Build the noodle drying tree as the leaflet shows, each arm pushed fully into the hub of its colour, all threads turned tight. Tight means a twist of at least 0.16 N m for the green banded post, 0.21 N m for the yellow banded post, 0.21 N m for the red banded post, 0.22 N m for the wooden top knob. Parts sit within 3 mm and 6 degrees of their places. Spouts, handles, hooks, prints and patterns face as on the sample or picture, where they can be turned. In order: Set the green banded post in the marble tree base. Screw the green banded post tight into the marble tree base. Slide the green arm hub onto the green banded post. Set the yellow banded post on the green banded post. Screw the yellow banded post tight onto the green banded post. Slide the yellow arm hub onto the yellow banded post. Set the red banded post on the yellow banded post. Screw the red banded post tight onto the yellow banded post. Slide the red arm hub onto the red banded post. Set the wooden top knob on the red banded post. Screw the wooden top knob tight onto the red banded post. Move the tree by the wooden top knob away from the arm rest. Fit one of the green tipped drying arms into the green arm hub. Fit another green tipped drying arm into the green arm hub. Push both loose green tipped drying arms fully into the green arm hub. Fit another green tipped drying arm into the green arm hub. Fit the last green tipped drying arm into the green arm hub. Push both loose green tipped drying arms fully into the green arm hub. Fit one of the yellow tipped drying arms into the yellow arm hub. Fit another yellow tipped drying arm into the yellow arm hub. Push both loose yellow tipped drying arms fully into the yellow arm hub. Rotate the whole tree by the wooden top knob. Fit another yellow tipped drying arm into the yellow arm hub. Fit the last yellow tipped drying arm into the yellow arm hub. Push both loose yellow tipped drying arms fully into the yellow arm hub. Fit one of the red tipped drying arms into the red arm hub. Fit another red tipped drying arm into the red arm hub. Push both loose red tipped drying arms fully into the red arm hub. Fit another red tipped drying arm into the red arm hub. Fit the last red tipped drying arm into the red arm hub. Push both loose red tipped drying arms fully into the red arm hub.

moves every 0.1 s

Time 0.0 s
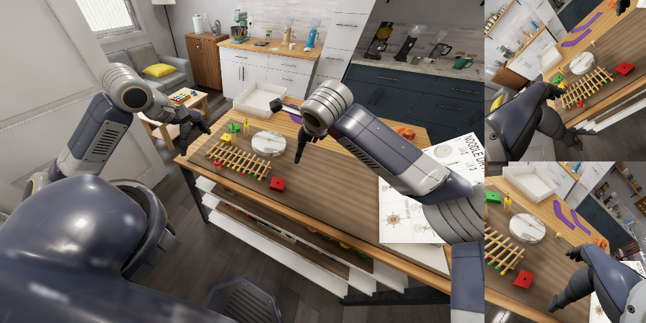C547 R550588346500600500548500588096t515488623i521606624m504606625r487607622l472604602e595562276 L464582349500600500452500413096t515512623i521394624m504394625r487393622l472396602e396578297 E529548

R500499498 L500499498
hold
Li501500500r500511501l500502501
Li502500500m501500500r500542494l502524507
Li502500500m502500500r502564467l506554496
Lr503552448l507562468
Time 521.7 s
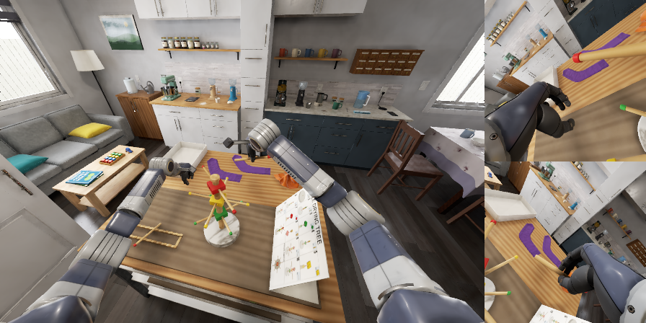C537 R511596385504598519489482598006t515537624i523558625m507557625r490543556l478542551e570585308 L432643400500600509490509401026t515474624i524433625m506433625r490460566l479461560e415603292 E500537

hold
hold
hold
L495505493500496500500
L486512486501491501500
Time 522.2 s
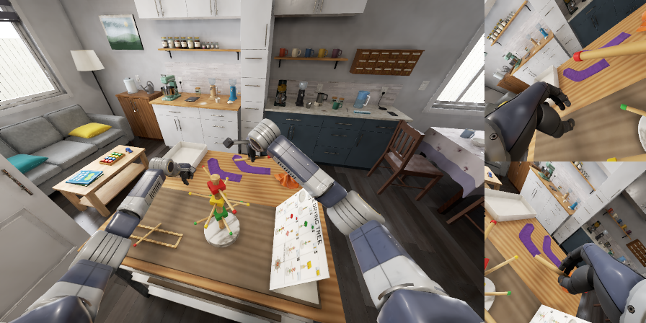C537 R511596385504598519489482598006t515537624i523558625m507557625r490543556l478542551e570585308 L432643400500600509491509401026t515474624i524433625m506433625r490460566l479461560e415604291 E500537

L477520480501486501500t500495499i500502499m500502499r500499499l500499499
L471526475501483501500t500498500i500502500m500502500r500499500l501500500
L467530472501481502500t500497500i500501500r500500499
L466531470501479502500i500501501m500501501r500500501
L466532470502478502500t500498500m500501500r500501500
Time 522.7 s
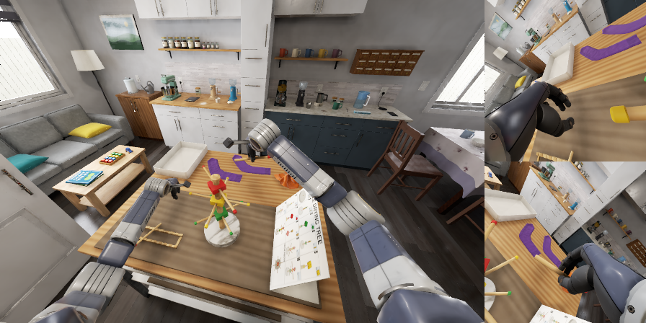C537 R511596385505598519489482598006t515537624i523558625m507557625r490543556l478542551e570585308 L415659386495599510525511404021t515471624i524435625m506435625r490460566l479461560e414617277 E500537

L466532471502478502500t500494498i500503499m500504498r500500498l500500498
L465532471501479502500t500499500i500501500m500502500r500500499l500499500
L465532470500479502500t500496499i500503499m500503499r500499499l500499499
L465532470501478502500t500503501i500499500m500499501r500500501l500500501e505508488
L465532471501478502500t500497500i500502500m500501500r500500499l500500499
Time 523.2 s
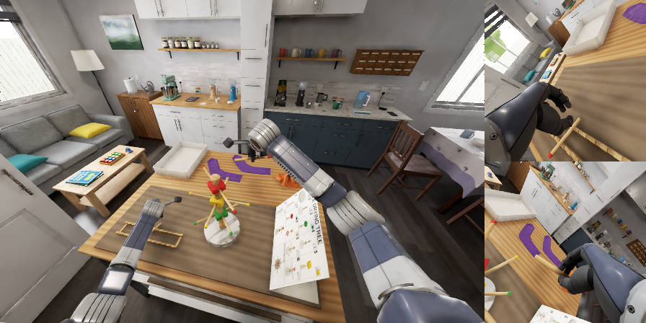C537 R511596385504598519489482598006t515537624i523558625m507557625r490543556l478542551e570585308 L394677370488599509561515422014t515467623i524438625m506438625r490460565l479461559e418625265 E500537

L467529473500480502500t500502501i500499501m500499501r500500501l500500501
L471527475500482502500t500497499i500502499m500502499r500500499l500500499
L478520480501486502500t500501500i500501500m500501500r500500501l500500501
L485514486501490502500t500496499i500502499m500503499r500500499l501500500
L492506492500495501500t500501501i500498501m500499501r500500501
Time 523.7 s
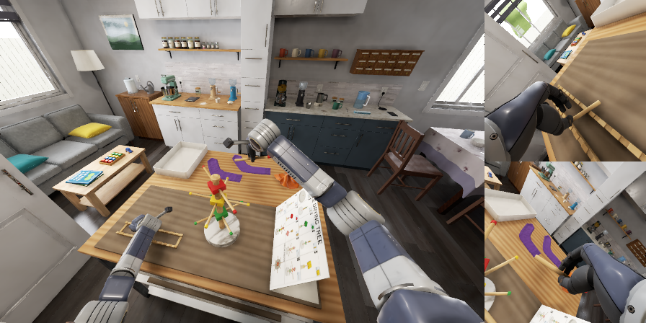C537 R511597385505598519489482598006t515537624i523558625m507557625r490543556l478542551e570585308 L380691359483598506581518444012t515466623i524439625m506439625r490460565l479461559e420627264 E500537

Lt500497500i500501500m500501500r500500499l500500499
Lt500493498i499503499m500503499r500500497l500500497
Lt499500500i500501500m500501500r500500501l500500501
L501499499t500504501m500499501
Lr500500502l500500502
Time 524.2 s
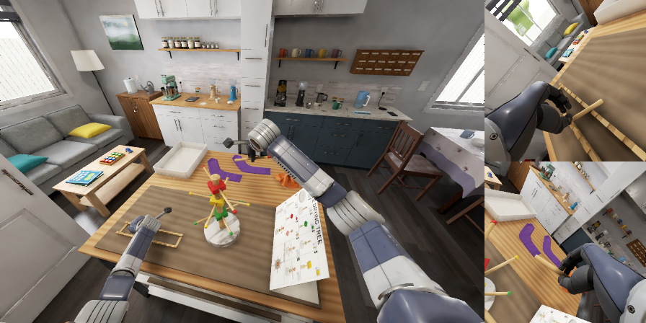C537 R511597385504598519489482598006t515537624i523558625m507557625r490543556l478542551e570585308 L379691358482598505582517445009t515464623i523439625m506441625r490460565l479461559e420627264 E500537

L501504499500499500500t500503501r500500501
L501512500
L501517500500499500500
L501517499
L501512499
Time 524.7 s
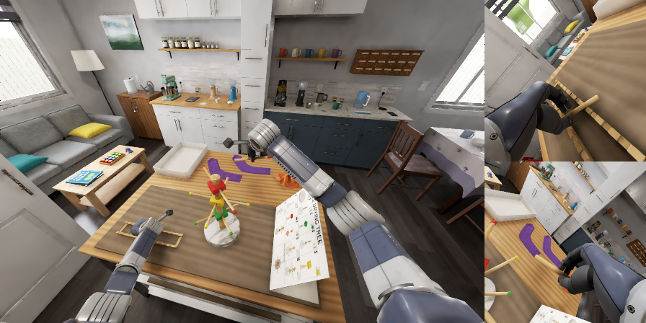C537 R511597385505598519489482598006t515537624i523558625m507557625r490543556l478542551e570585308 L379698359482598505583517446013t515467624i524439625m506439626r490460566l478461559e421626267 E500537

hold
L501500498
hold
Lt500495500i500504500m500505500
hold
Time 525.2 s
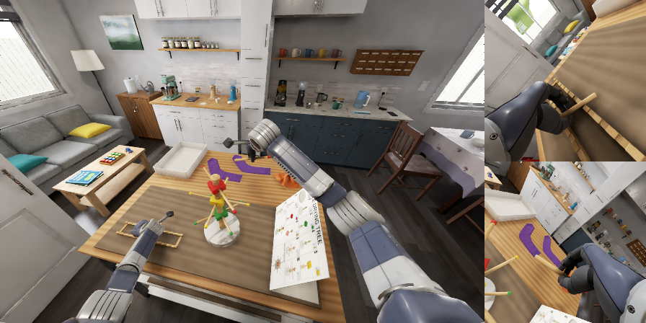C537 R511597385504598519489482598006t515537624i523558625m507557625r490543556l478542551e570585308 L379699359482598505583517446013t515467624i524439625m506440626r490460566l478461559e421625268 E500537

Lt500495500i500504500m500506500
Lt500500499i500505500m500501499
Lt500496498i500501499m500503498
Lt501491497i499502499m500504498r500500498l500500498
Lt501486496i499503498m500505498r500500497l501500497
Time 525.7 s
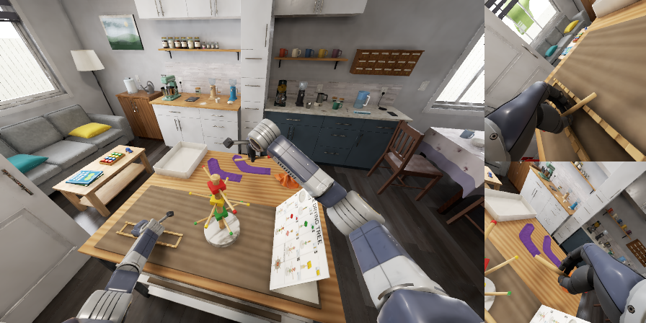C537 R511597385505598519489482598006t515537624i523558625m507557625r490543556l478542551e570585308 L379700358483598505583517446006t515464624i524443625m506444625r490460566l478461559e421625268 E500537

Li499505499m500505498
Lt501490497i499505498m500506497r500500497l501499497
Li499506498r500500497
Lt500495499r500500497l500500498
Lr500500497l500500498
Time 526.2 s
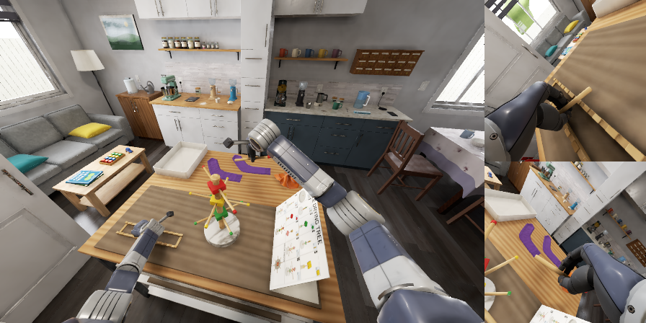C537 R511597385504598519489482598006t515537624i523558625m507557625r490543556l478542551e570585308 L379700358483598505583517446000t516456622i523446624m506448624r490460561l479460555e421625268 E500537

Lt499502502i501501501m500502501r500500505l500501505
Lt499501502m500502502
Li500503501
L501494499t500510500i500493500m500491500
L501487499i500492500
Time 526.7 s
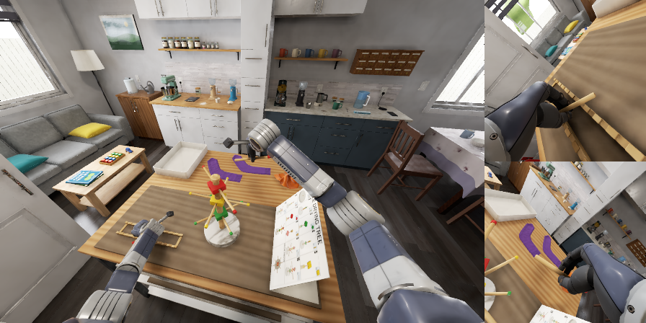C537 R511597385505598519489482598006t515537624i523558625m507557625r490543556l478542551e570585308 L379699359482598505582517446000t515459625i524446626m506447626r490460566l479461560e421625267 E500537

L501482499i500493500
L501481498
L500485498
L500492499
hold
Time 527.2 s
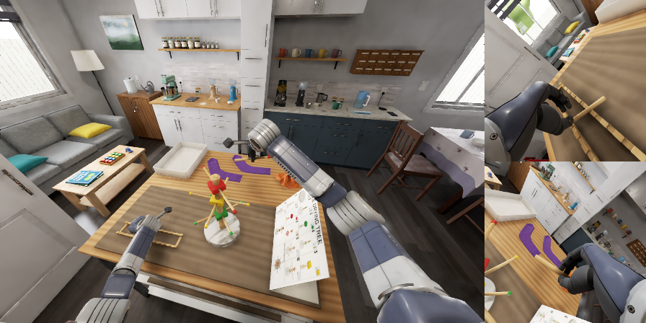C537 R511597385504598519489482598006t515537624i523558625m507557625r490543556l478542551e570585308 L379691359483598505583517446013t515467624i524439626m506439625r490460566l479461560e421627265 E500537

hold
hold
hold
L501499498
L501500498
L501507498502497499500
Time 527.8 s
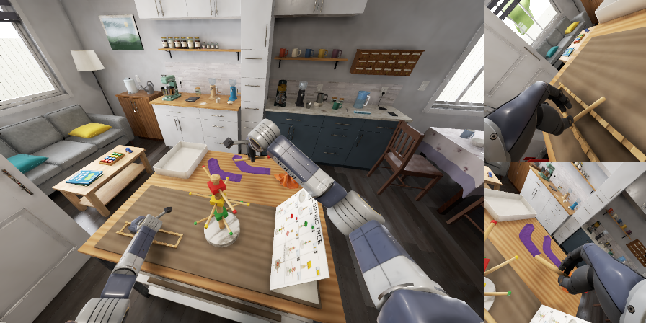C537 R511597385505598519489482598006t515537624i523558625m507557625r490543556l478542551e570585308 L379692358482598505583517446013t515467624i524439626m506439625r490460566l479461560e421627265 E500537

L501515498504495498500
L501519498504496498500
L501518498502498499500
L500510498
hold
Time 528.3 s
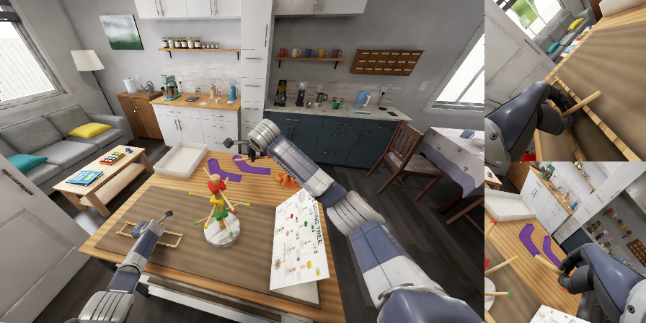C537 R511597385505598519489482598006t515537624i523558625m507557625r490543556l478542551e570585308 L379700358485598508586517452013t515467624i524439626m506439625r490460566l479461560e422626267 E500537

L501499499
Lt500499501i500504500m500502500
Lt500496501i500506500m500505500
Lt500496500i500506500
Lt500494500i500507500m500505500
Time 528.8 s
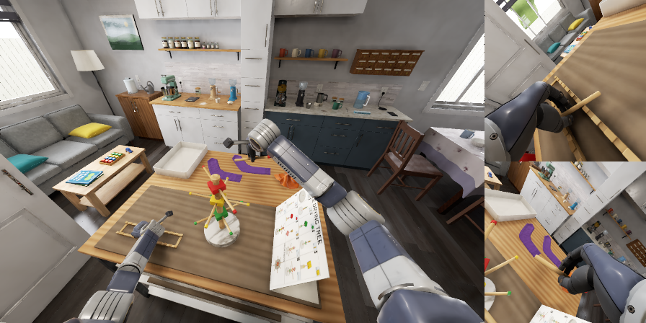C537 R511597385504598519489482598006t515537624i523558625m507557625r490543556l478542551e570585308 L379700358485598508586517452006t515465625i524444626m506443625r490460566l479461560e422626268 E500537

Lt500494500m500505500
Li499501499m500505500
Lt500497499i499502499m500501500
Lt500495498i499505498m500501499r500500499l500500499
Lt500492496i499507498m499502498r500500497l500500497
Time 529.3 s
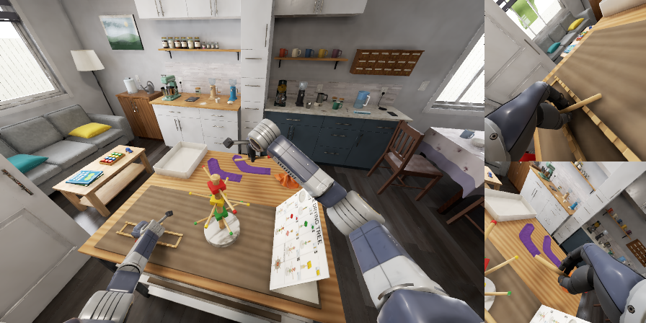C537 R511597385505598519489482598006t515537624i523558625m507557625r490543556l478542551e570585308 L379700358485598508586517452000t515459624i524448626m506447625r490460566l479461560e422626268 E500537

Lt501492497i499507498l501500497
Lt501494498i499505499r500500497
Lr500500497l501499497
hold
Lt501493497i498507497m500502499r500500497
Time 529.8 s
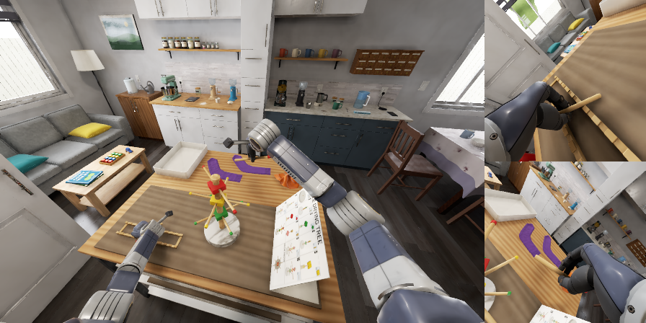C537 R511597385505598519489482598006t515537624i523558625m507557625r490543556l478542551e570585308 L379700358485598508586517452000t515459624i525449626m506449624r490460561l479460555e422626268 E500537

Lt501491497r500500497l500500498
Lt501490497i497507497m500503499l500500498
Lt501491497r500499498l500500498
Lt501493497i498506498m500502499
L501493498t501497499i500503499m500501499
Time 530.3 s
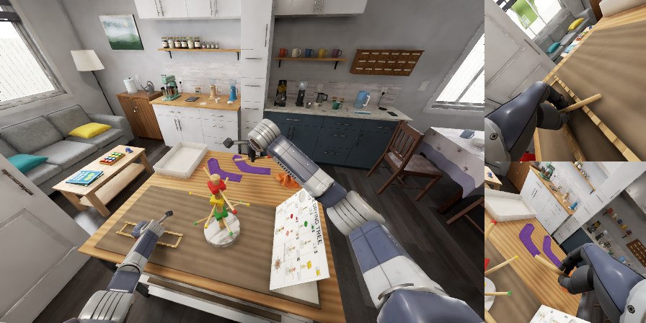C537 R511597385505598519489482598006t515537624i523558625m507557625r490543556l478542551e570585308 L379700358485598508586517452000t515457623i523449626m506449624r491459558l479460552e422626268 E500537

L501485498t500501500i501500500m500499500r500501501l500500501
L501481499t500502500i500498500m500498500e496500495
L500481499t500503500i501495501m500496500
L500487499t500507501i501490501m500493501r500500502l500500502
L501494499500499500500i500490501m500493501r500500503
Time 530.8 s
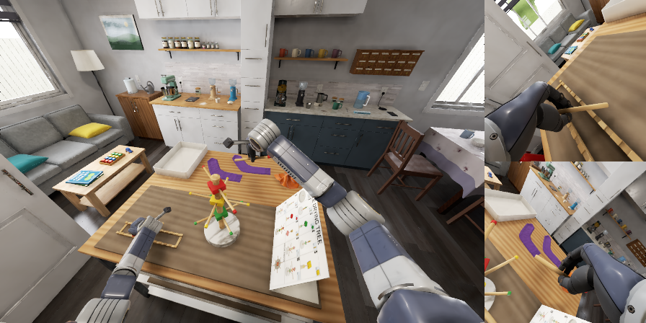C537 R511597385504598519489482598006t515537624i523558625m507557625r490543556l478542551e570585308 L379693358485598508586517452001t515461624i525445626m506445624r491460559l479460554e421627265 E500537

Lt500505501i499494499m500495501r500500503
L501499499t500503500m501497500l500500502
Rt502510497m499495498 Li499500499r500500502
hold
Lr499500502l500500502
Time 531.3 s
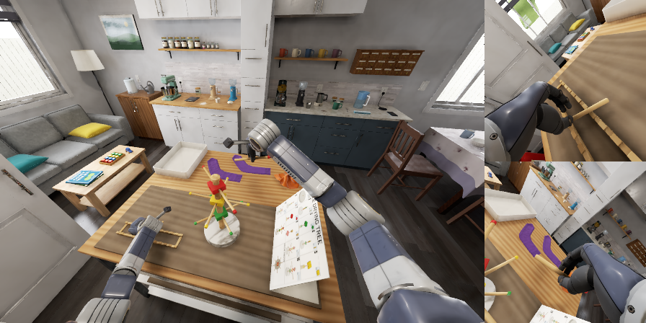C537 R511597385504598519489482598006t515537624i524558625m506557625r490543556l478542551e570585308 L379692358485598508586517452013t515467624i524439625m507440625r491460563l478460556e421627265 E500537

Lr499500502
Ll500500502
Lr500500502
Lr500499501
hold
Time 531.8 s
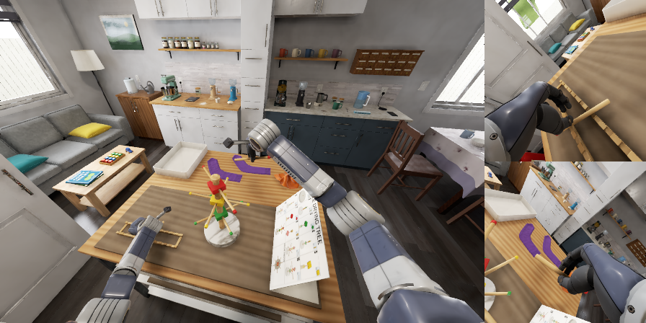C537 R511597385504598519489482598006t515537624i523558625m506557625r490543556l478542551e570585308 L379693358485598508586517452013t515467624i523439625m507439625r490461565l478460559e421627265 E500537

Ll501501501
L503498498
Rt500510496m500496498 L506498496500499499500
L506499495
L503499497501499500500
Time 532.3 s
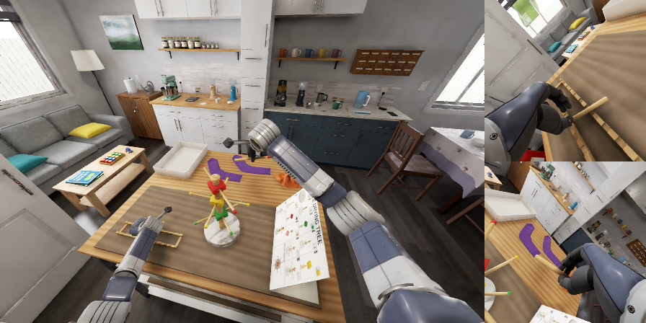C537 R511597385505598519489482598006t515537624i523558625m506557625r490543556l478542551e570585308 L381692357486599508587516453013t515467624i523439625m507439625r490460566l479461560e422627264 E500537

hold
hold
L501499499
L501503499
L502511499499499500500
L502516499
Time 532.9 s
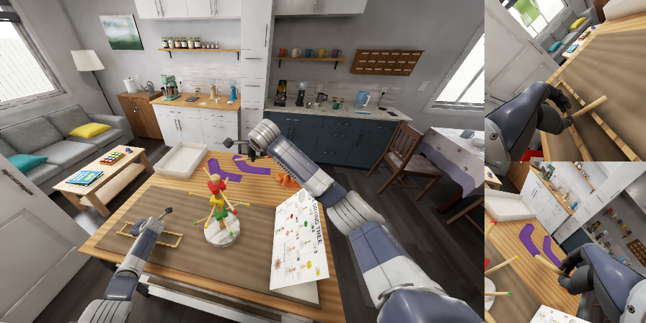C537 R511597385505598519489482598006t515537623i523558625m506557625r490543556l478542551e570585308 L381695357485599508587517454013t515467624i523439625m507439625r490460566l479461560e422627265 E500537

L501516499
L500512498
L501505499
L501500499
hold
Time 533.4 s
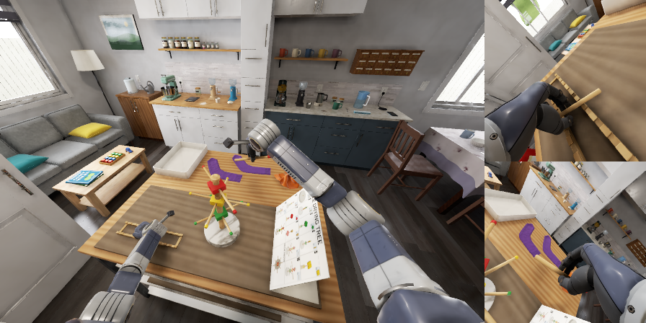C537 R511597385505598519489482598006t515537623i523558625m506557625r490543556l478542551e570585308 L381700357485599507587517454013t515467624i523439625m507439625r490460566l479461560e422626267 E500537

Lt500496500i500505500m500504500
hold
Lt500496500i500505500m500504500
Lt500496500i500505500m500504500
Lt500496500i500505500m500504500
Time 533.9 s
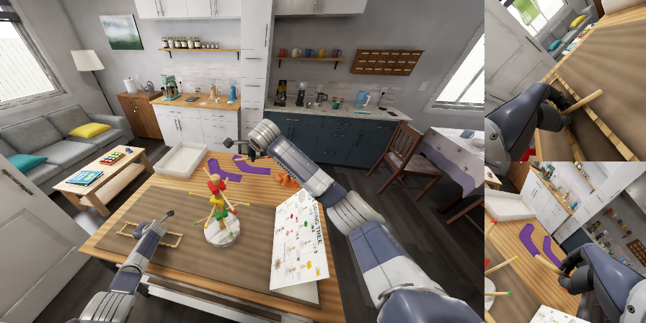C537 R511597385504598519489482598006t515537623i523558625m506557625r490543556l478542551e570585308 L381700357485599507587517454002t515462624i524445626m507445625r490460566l479461560e422626267 E500537

Lt500496500i500505499m500504500
Lt500496500m500504500
Lt500498499m500501500
Lt501493498i499504499m499502499r500500498l500500498
Lt501490496i498506498m499504497r500500497
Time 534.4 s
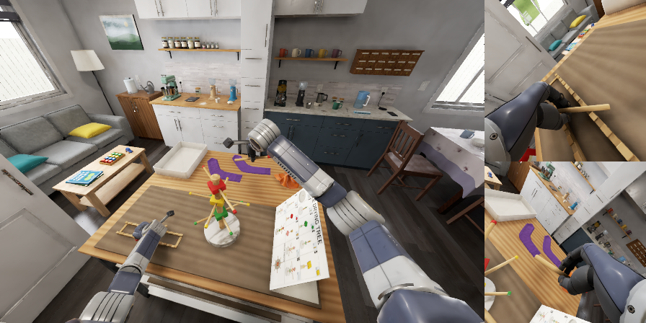C537 R511597385504598519489482598006t515537623i523558625m506557625r490543556l478542551e570585308 L381700357485599507587517454000t515458624i524449625m506448625r490460565l479461559e422626267 E500537

Lt501489496i498507498l501500497
Lm500504498r500500497
Lr500500497l501499497
Rt500509497i500495498m500495498
Lr500500497l500500498
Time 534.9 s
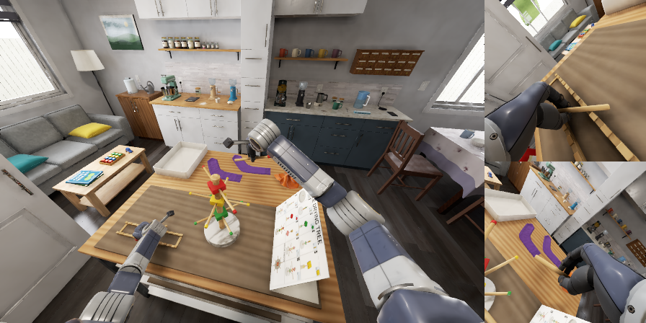C537 R511597385504598519489482598006t514537624i524557625m506557625r490543556l478542551e570585308 L381700357485599507587517454000t515457624i523450625m506449624r490460561l479460555e422626267 E500537

Ll500500498
Lr500499497l500500498
L501494499t501495498i499503499m500502499r500500499l500500499
L501487499t500499500i500501500m500501500r500500501l500500501
L501482499t500501500i500498500m500498500
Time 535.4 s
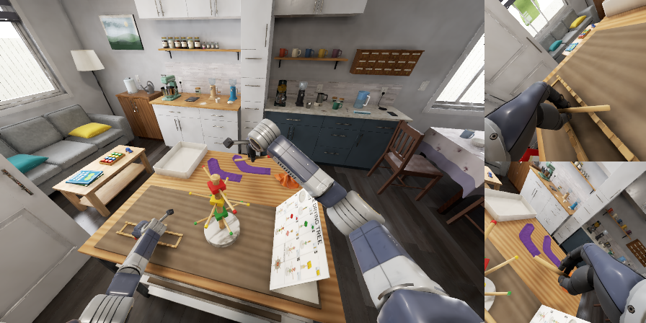C537 R511597385505598519489482598006t514537624i524557625m506557625r490543556l478542551e570585308 L381697357485599508588517455000t515459624i524449626m506449624r490460559l479460553e422627266 E500537

L501481498t500502500i500496500m500497500
L501485498t500503500m500495500r500500501
Lt500507500i500491500m500493500r500500502l501500502
L500498499i500493500m500494501l501501502
Rt502509498 Lt500505500r500500502l501501503
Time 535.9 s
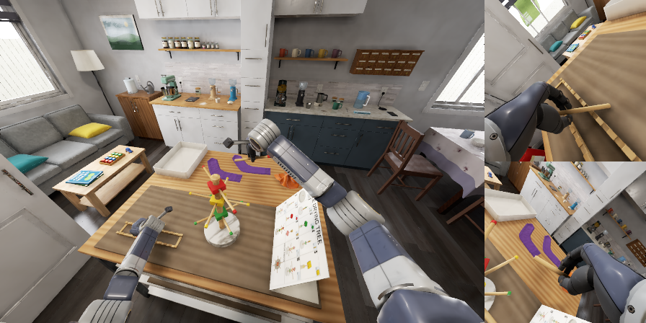C537 R511597385504598519489482598006t514537624i524557625m506557625r490543556l478542551e570585308 L381692357485599507587517454010t515465624i523440625m506441625r490460562l479461556e422627264 E500537

Lm500498501r500500502
Lr500500502l500500502
Lm500499500r500500502l500500502
Lr500500502
Lr500500502
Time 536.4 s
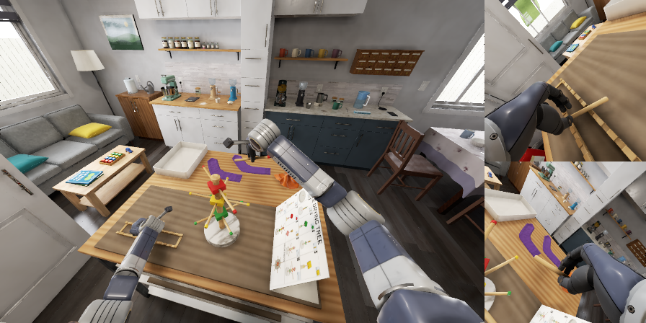C537 R511597385504598519489482598006t515536624i524557625m506557625r490543556l478542551e570585308 L381692357485599507587517454012t515467624i523439626m506439625r490460565l479461559e422627264 E500537

Ll500500501
hold
hold
hold
L499507499500502501500
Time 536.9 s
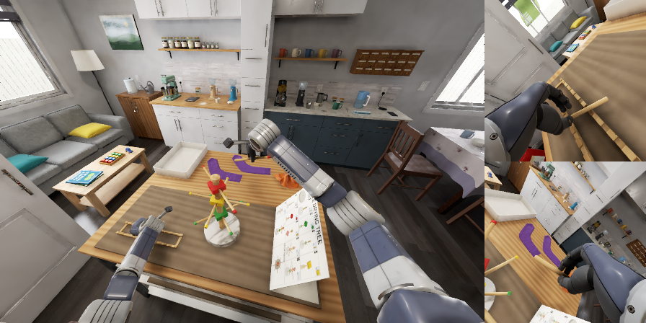C537 R511597385504598519489482598006t515536624i524557625m506557625r490543556l478542551e570585308 L381692357485599507587517454013t515467624i523439626m506439625r490460566l479461559e422627264 E500537

L497514499501504501500
L498516499501504501500
L499515499
L500509499
L501502499
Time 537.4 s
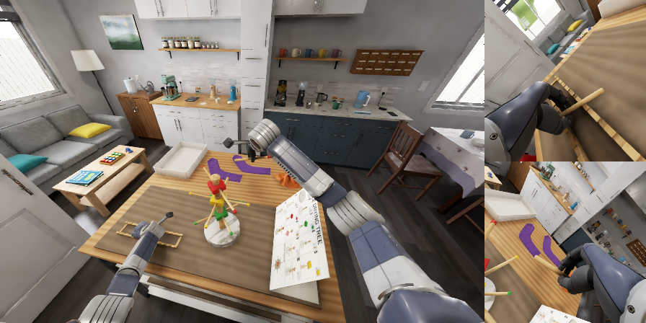C537 R511597385505598519489482598006t515536624i524557625m506557625r490543556l478542551e570585308 L380700357484598509585518451013t515467624i523439626m506439625r490460566l479461559e422627266 E500537

hold
Rt501510497 Lt500497501i500505500m500504500
Li500506500m500505500
Lt500496500i500506500m500505500
Lt500494500i500506500m500505500
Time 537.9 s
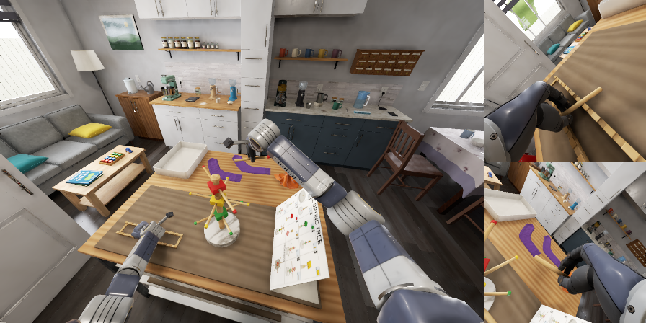C537 R511597385504598519489482598006t515536624i524557625m506557625r490543556l478542551e570585308 L380700358484598509585518451004t515464625i524444626m506444625r490460566l479461559e422627266 E500537

Lt500494500i500506500m500505500
Lt500495500m500505500
Lt501497498i499503498m500501499
Lt501493497i498506497m500501498r500500499l500499499
Lt501489496i498507497m499502498r500500497l501500497
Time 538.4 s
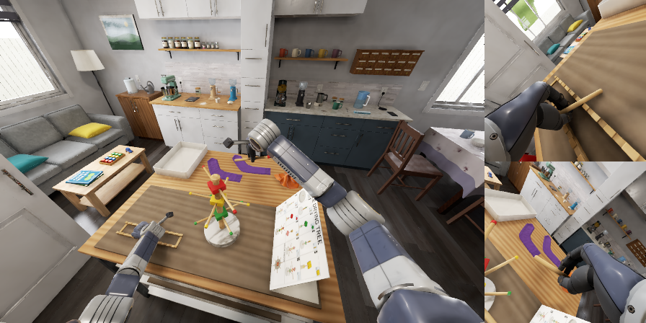C537 R511597385505598519489482598006t515536624i524557625m506557625r490543556l478542551e570585308 L380700358484598509585518451000t515459624i523449625m507448624r490460566l479461559e422627266 E500537

Lt501490496i499505498
Lm499503499r500500497l501500497
Lr500500497l501500497
hold
Lr500500497l500500498
Lr499500497l500500498
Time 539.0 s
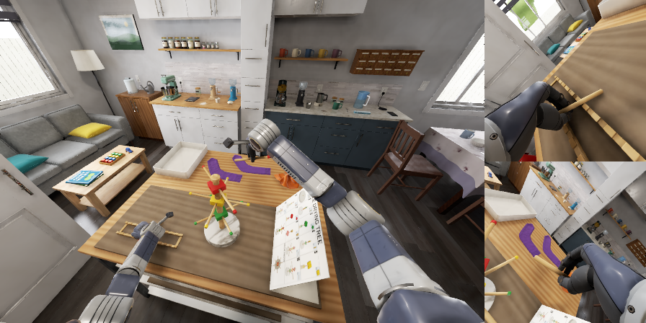C537 R511597385505598519489482598006t515536624i524557625m506557625r490543556l478542551e570585308 L380700358484598509585518451000t515457623i524449625m505449624r491460560l480461554e422627266 E500537

hold
Lr500499498l500499498
L501497499t501494498i499504499r500499499l500499499
L501491499t500498500i500501500m500501500r500500501l500500501
L501484498t500501500i500499500m500499500
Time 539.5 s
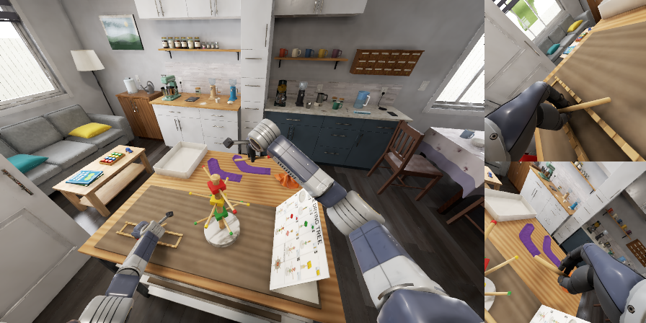C537 R511597385505598519489482598006t515536624i524557625m506557625r490543556l478542551e570585308 L380699358484598509585518451000t515458623i524449625m505449624r490460558l479460552e422627265 E500537

L500481498t500502500i500497500m500498500
L501482499t500503500i500496500m500496500
L501489499t500504500i500495500m500495500e495499500
Lt500506500i500493500m500494500r500500502l500500502e495498501
Rt502511496i499497499 L500498499t500506501m500495501
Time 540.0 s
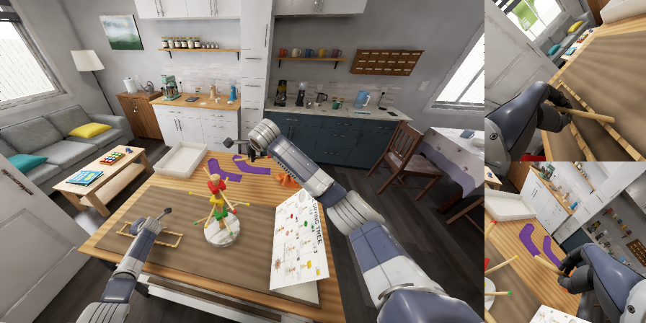C537 R511596385504598519489482598006t515536624i524557625m506557625r490543556l478542551e570585308 L380692358484598509585518451002t515462624i524444625m505444624r490460559l479461554e421628263 E500537

Li500496500m501496501r500499504
Lr500499504l500500502
hold
Lr500500502
Lr500500502l501500502
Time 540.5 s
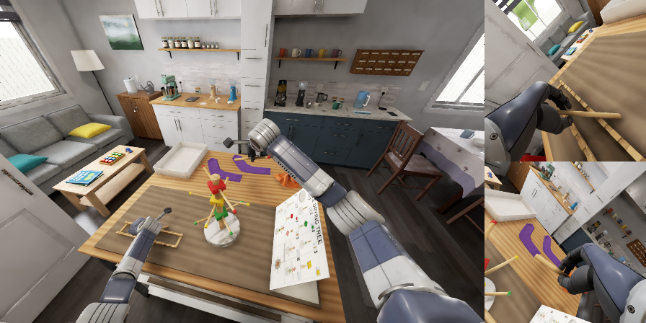C537 R511596385504598519489482598006t515537624i524558625m506557625r490543556l478542551e570585308 L380692357484598509585518451013t514467625i524439625m506439625r490460564l478461557e421628263 E500537

L501498499
L501491499
L501481499l500500502
L501471499
L501463498l500500501
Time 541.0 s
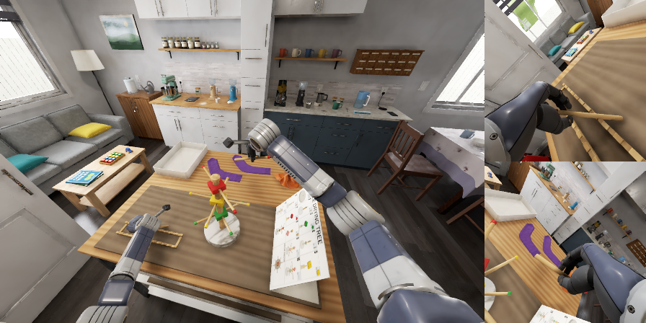C537 R511596385505598519489482598006t515537624i524558625m506557625r490543556l478542551e570585308 L380685358484598509585518451013t515467625i524439625m506439625r490460566l479461560e421628261 E500537

L500459498
Rt500510497i499495499 L500459499
L500465499
L501475499
L501486499
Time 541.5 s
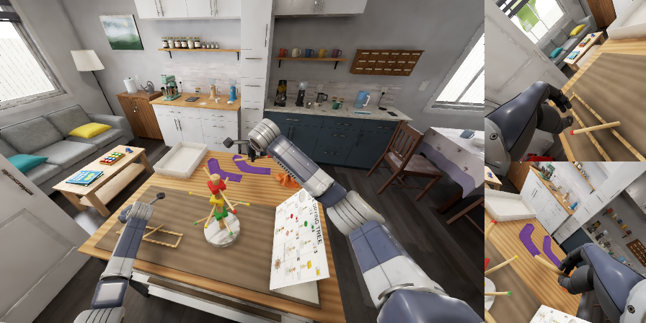C537 R511596385504598519489482598006t515537624i524557625m506557625r490543556l478542551e570585308 L380666357484598509585518451013t515467625i524439625m506439625r490460566l479461560e420628261 E500537

hold
hold
hold
hold
hold
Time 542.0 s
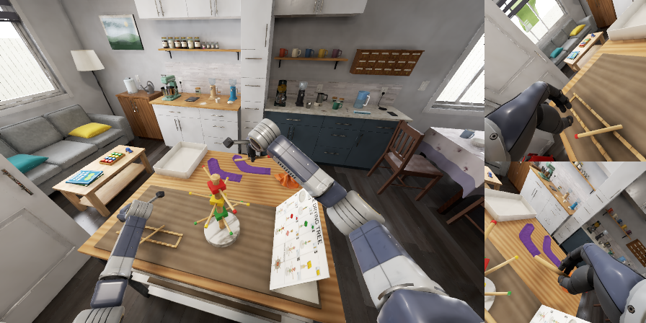C537 R511596385505598519489482598006t515537624i524557625m506557625r490543556l478542551e570585308 L380665357484598509585518451013t515467625i524439625m506439625r490460566l479461560e420628261 E500537

hold
hold
hold
L502507499499502498500
L503518499498503496500
